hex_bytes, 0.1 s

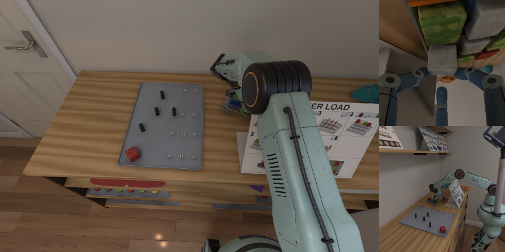R 311 603 516, 74 65 -18, 61 -53 59, 36, tips 0 -30 147, 25 16 146, -16 9 144. Base. Camera 698, 0 83 56, 100 0 0

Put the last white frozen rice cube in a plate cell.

8347CD83A800800800D5D80080080081180B8027EE80A804800800800
